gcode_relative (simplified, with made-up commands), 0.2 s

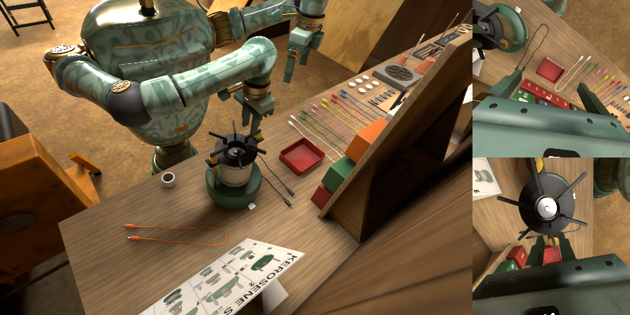R 425 95 274, 0 0 -100, -100 0 0, 28. L 385 291 372, 0 0 -100, -35 94 0, 110. Base. Camera 782 -257 746, -47 41 -78, 60 80 6

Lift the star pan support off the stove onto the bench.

T1 G91 G1 X0.4 Y-0.4 Z-16.5
